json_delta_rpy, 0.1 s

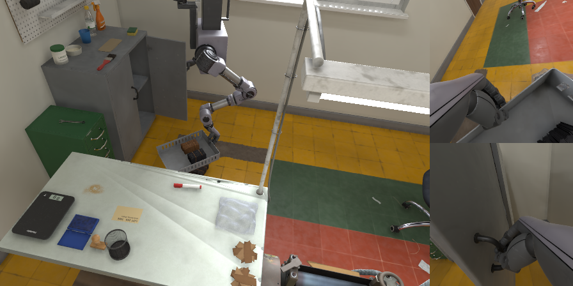R 159 -603 569, 36 65 -67, 87 -49 0, 0, tips 15 40 123, 21 52 125, 5 59 125, -11 50 121, -29 51 110. L 3 299 534, 30 21 -93, 90 26 35, 0, tips 15 -39 124, 21 -53 125, 5 -54 125, -11 -50 121, -28 -49 109. Base. Camera 198 1731 1890, -11 -72 -68, -99 11 5

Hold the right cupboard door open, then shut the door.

{"right": {"position": {"x": -1.1, "y": -2.6, "z": 0.0}, "rotation": {"roll": 0.2, "pitch": 0.0, "yaw": 0.6}}, "left": {"position": {"x": -0.2, "y": 0.7, "z": -0.1}, "rotation": {"roll": -0.2, "pitch": 0.2, "yaw": -0.6}}}
